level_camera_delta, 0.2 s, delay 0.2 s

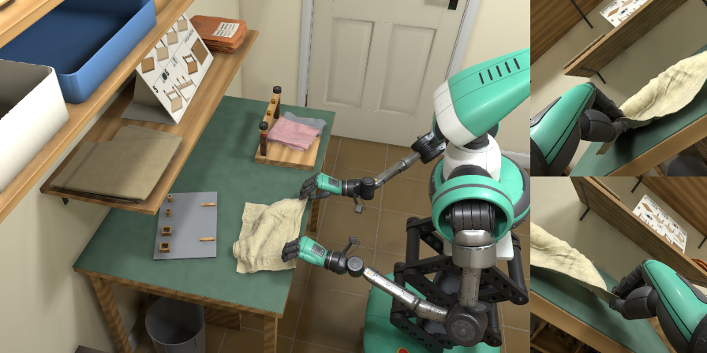R 140 1242 1256, -76 65 8, -65 -76 8, 0, tips 16 40 125, 23 49 125, 4 47 126, -12 47 122, -28 49 109. L 76 1241 1010, -71 65 28, 60 76 -25, 0, tips 17 -41 125, 19 -52 126, 4 -47 125, -13 -47 122, -28 -49 109. Base. Camera 1286, 0 67 74, 100 0 0

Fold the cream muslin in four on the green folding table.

R532509508501500503500t501522491i497488495m500494497r500501500l500500500 L532509508501499503500t501478491i500515495m501505497r500499500l500500500 B500500500
